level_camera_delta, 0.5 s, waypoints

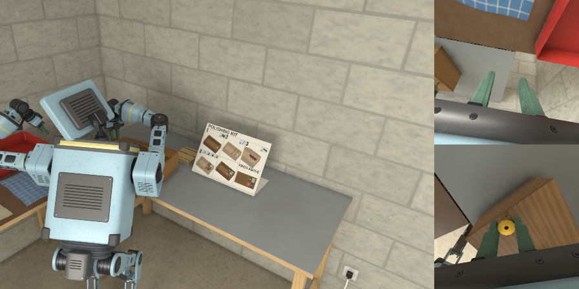R -553 982 1821, 0 100 1, 71 -1 71, 26. L -921 917 1744, 29 87 40, -81 0 59, 39. Base. Camera 1137, 3 48 88, 100 -6 0

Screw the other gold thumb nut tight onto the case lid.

R500503500500500500475 L500500500 B500500500
